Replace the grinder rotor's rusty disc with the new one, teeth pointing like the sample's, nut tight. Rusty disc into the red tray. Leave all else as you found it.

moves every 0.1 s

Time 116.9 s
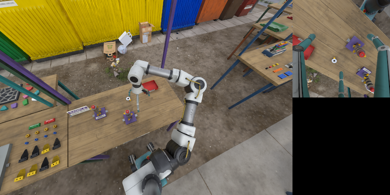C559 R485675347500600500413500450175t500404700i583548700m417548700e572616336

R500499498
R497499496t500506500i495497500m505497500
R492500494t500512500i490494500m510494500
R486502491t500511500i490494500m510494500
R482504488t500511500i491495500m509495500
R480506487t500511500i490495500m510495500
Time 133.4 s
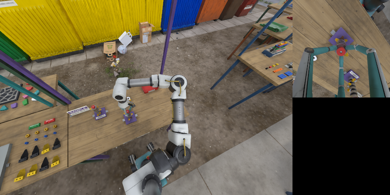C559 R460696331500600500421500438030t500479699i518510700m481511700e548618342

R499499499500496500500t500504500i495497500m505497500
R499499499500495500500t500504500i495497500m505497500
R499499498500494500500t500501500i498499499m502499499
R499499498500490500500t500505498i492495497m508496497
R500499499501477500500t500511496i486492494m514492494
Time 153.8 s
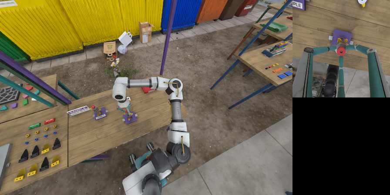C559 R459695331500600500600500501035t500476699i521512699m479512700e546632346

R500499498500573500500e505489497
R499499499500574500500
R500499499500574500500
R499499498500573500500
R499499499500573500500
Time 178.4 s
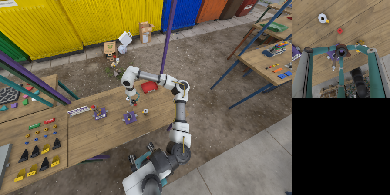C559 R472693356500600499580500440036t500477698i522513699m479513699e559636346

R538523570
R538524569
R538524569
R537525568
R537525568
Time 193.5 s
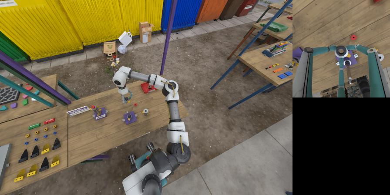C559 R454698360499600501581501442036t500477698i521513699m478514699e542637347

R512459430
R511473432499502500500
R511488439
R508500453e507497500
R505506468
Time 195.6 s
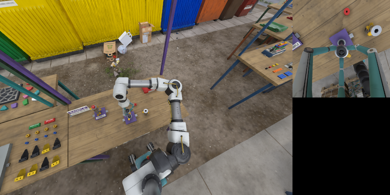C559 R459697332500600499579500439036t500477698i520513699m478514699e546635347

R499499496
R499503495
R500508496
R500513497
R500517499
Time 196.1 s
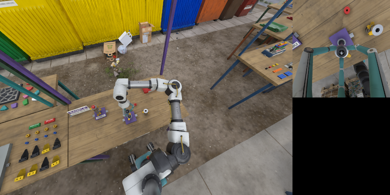C559 R459700332500600500579500439036t500477698i520513699m478514699e546636347

R500524499
R500531499
R500536499
R500539499
R500536498
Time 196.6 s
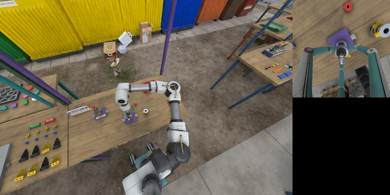C559 R459712332500600499579500439036t500477698i520514699m478514699e547643348

R500531498
R500522498
R500514499e502506501
R500507499e501501500
hold
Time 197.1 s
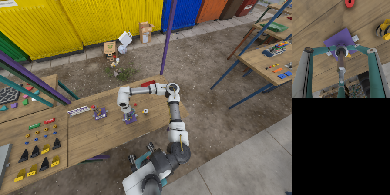C559 R460722331500600499579500439036t500477698i520513699m478514699e547646349

hold
hold
hold
R500499499501499500500t500508498i486493496m514493496
R500499499501498500500t500499500i500500501m500500501
Ri501500500m499500500
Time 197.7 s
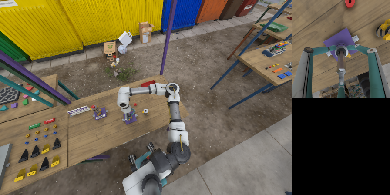C559 R459722332500600500580500439038t500476699i521514699m476514699e547646349

Rt500499500i501501500m499501500
R499499498500501500500t500499500i501501499m499501499
R499498498500502500500t500498500i502501500m499501500
R499492498t500491500i508504500m493504500
R500483499t500485500i513506500m489506500
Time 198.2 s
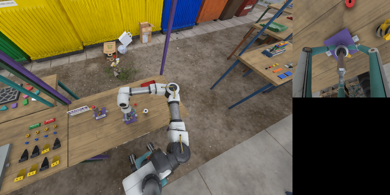C559 R459722331500600500579500439048t500471699i525516699m473517699e547646349

R500469499t500482501i515507500m485508500
R500457498t500485500i513507500m487507500
R499448498t500491500i508504500m493503500
R499443498i504502500m498501500
R499442499
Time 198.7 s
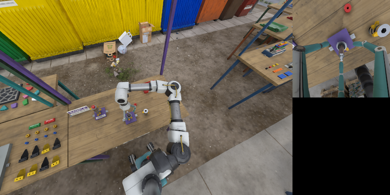C559 R459705332499600500579500439087t500450699i543525699m457525699e547639348

R501444499
R506452500
R513462502
R530476507
R546488511e547500495
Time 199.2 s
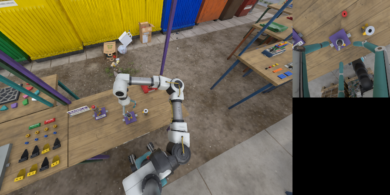C559 R463687333500600500579500439087t500450699i543525699m457525699e550632346

R561505514500499500500e562511493
R568519516500498499500e571518491
R567535516e571527487
R562546515500498499500e568529484
R552552512e557532484
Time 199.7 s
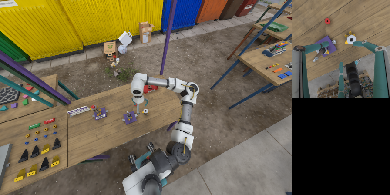C559 R488696339500600500580500440087t500450699i543525699m457525699e576638342

R541552509e546529485
R528543505500499500500e534523487
R517531502
R508517500
hold
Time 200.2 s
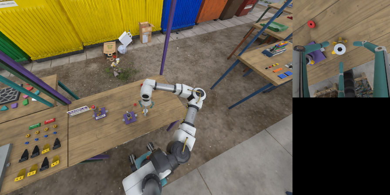C559 R500713343499600500581500441087t500450699i543525699m457525699e588647338

hold
hold
hold
R500504499500501499500
R500512500500502499500
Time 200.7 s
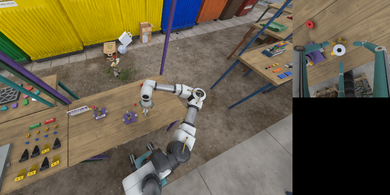C559 R500714343500600500581500441087t500450699i543525699m457525699e588648338

R500525500
R500536499
R501543498
R500544498
R500537499
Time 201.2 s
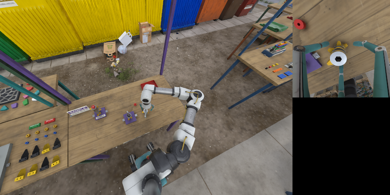C559 R500730343501600500580499440087t500450699i543525699m457525699e588653338

R500527498
R500515498
hold
hold
hold
hold
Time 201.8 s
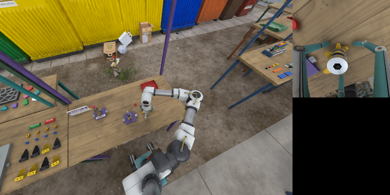C559 R500735343500600500580500440087t500450699i543525699m457525699e588656338

R499499499t500505500i496497500m504497500
hold
R498499499t500505500i496497500m504497500
Rt500505500i496498500m504498500
Rt500505500i496498500m504498500
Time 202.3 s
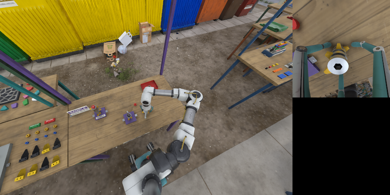C559 R500735343500600500580500440073t500458699i537521699m462521699e588656339

Rt500505500i496498500m504498500
Rt500505500i496498500m504498500
Rt500505500i496498500m504498500
Rt500505500i496498500m504498500
Rt500504500i496498500m504498500
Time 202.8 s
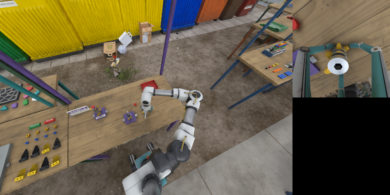C559 R500735343500600500580500440058t500466699i531518699m468518699e588656339

Rt500504500i496498500m504498500
Rt500504500i496497500m504498500
Rt500504500i496497500m504497500
Rt500504500i500499500m504497500
Rt500499500m504497500
Rt500509498i487493497m512493497
Rt500520494i473485491m524486491
Rt500529491i463479486m534480486
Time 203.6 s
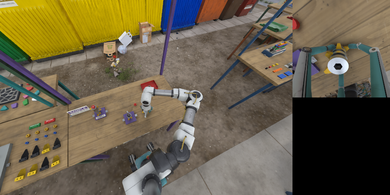C559 R500735343500600500580500440046t500472699i527516699m475515699e588656339

Rt500527491
Ri465479486
hold
Rm534481486
R500497498
R500494498
R500487498e505493498
R499479499
R498468498
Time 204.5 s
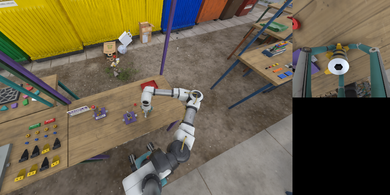C559 R500733343500600500580499440046t500473698i527516699m475515699e588654338

R497456498
R494446497
R491440496
R486438495
R480439493e483475506
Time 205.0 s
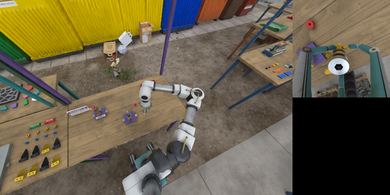C559 R498713342500600500580500440046t500473698i527516699m475515699e586648339

R473442491
R466446489
R459454487500501500500
R452462486
R448472484
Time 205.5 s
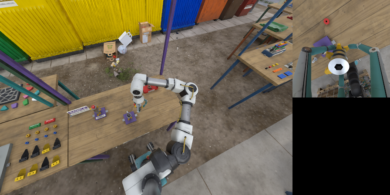C559 R484694339500600500580500439046t500473698i527516699m475515699e570638344

R445481483e449484508
R448490484
R454496486
R465500489
R475501491
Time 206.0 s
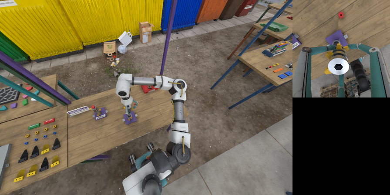C559 R464689332501600500579499439046t500473698i527516699m475515699e550631346

R485500494
hold
hold
hold
R500498498
hold
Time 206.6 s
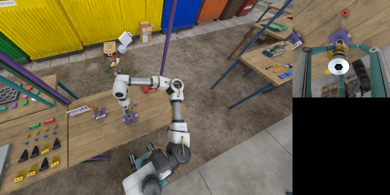C559 R462690331500600500579500439046t500473698i527516699m475515699e548632346

Rt500525493i464479486m534480486
hold
R500499498
R499502498500501501500
R499506498
R499509498500501500500
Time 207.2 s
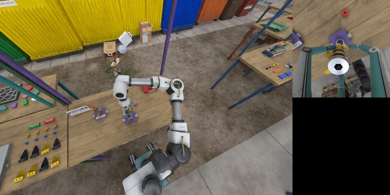C559 R462691331500600500579500439046t500473698i527516699m475515699e548632346

R499511498500501500500
R499512498
R500512498
R500511498
R500508498
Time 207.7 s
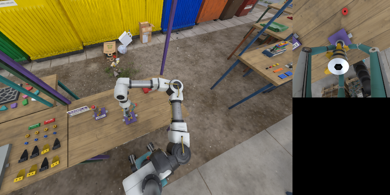C559 R461697331500600500578500438046t500473698i527516699m475515699e548635346

hold
hold
hold
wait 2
R499501498
R499506498
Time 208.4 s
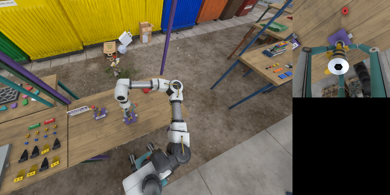C559 R461699331500600500578500438046t500473698i527516699m475515699e548636347

R499512498
R499516499
R499519499
R499520498
R500520498
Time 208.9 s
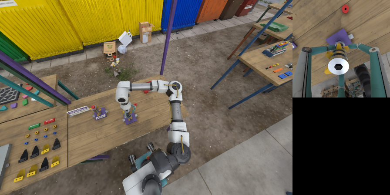C559 R461706331500600500579500438046t500473698i527516699m475515699e548640347

R500519498
R500518498e504509501
R499515498e503507501
R499512498e501504500
R499508498
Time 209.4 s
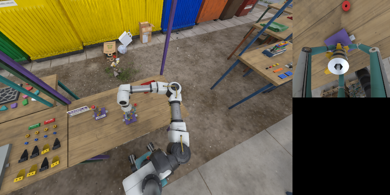C559 R461715331500600500578500438046t500473698i527516699m475515699e548643348

hold
R500500498
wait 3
R499499498t500513497i481490495m518489494
Rt500501500i500500501m500500501
Rt500499500i501500500m499501500
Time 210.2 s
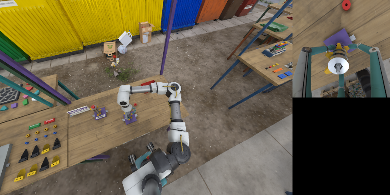C559 R461717332500600500578500438049t500471699i529517700m474516700e548644348

Rt500499500i501500500m499501500
Rt500498499i501500499m499500499
R500499499t500498500i501501500m498501500
Rt500491501i506504500m492504500
Rt500486501i511507500m488506500
Rt500484501i512507500m486507500
hold
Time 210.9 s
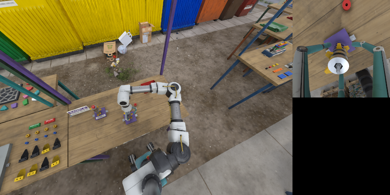C559 R461717332500600500578500438079t500455700i541524700m461523699e548644348

Rt500495500
hold
R500496499
R500489499
R500476499
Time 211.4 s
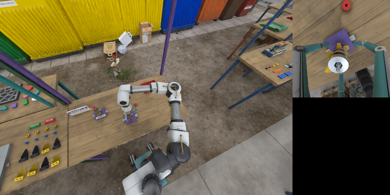C559 R461715332500600500578500438088t500450700i544525700m457525699e548644348

R499461498
R499450498
R499444498
R499448498
R500458498
